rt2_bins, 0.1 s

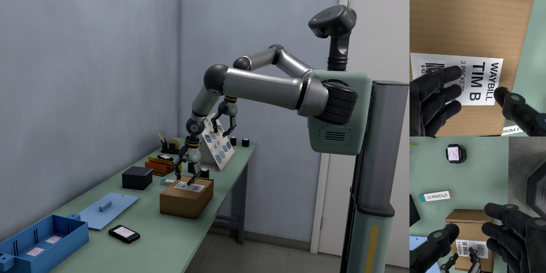R 502 -216 287, 20 0 -98, -98 2 -20, 25, tips 0 -31 145, 23 16 147, 0 12 146, -23 17 147. L 605 6 121, 17 -1 -98, 98 -1 17, 36, tips 0 28 145, 23 -27 146, 0 -26 147, -23 -26 147. Base. Camera 176 1245 616, 26 -94 -23, -96 -28 3

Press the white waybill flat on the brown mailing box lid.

0 128 128 128 128 128 128 205 128 128 128 128 128 128 128 128 128 128 128 128 119 128 126 128 128 128 182 128 128 128 128 129 128 128 128 128 128 128 128 128 128 128
